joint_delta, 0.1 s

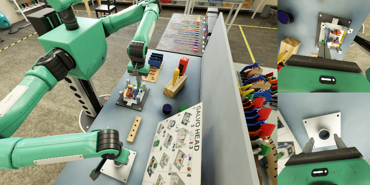R joints 102 77 -107 105 -89 84 -62, 516 -485 47, 0 1 -100, -100 0 0, 70. L joints 113 6 -102 98 -68 79 -2, 480 -90 152, 0 1 -100, -100 -1 0, 1. Torso joints 567. Base. Camera 669 -586 666, -24 61 -75, 94 33 -3

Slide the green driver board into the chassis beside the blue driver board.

L487498493503486487495499 B500500500
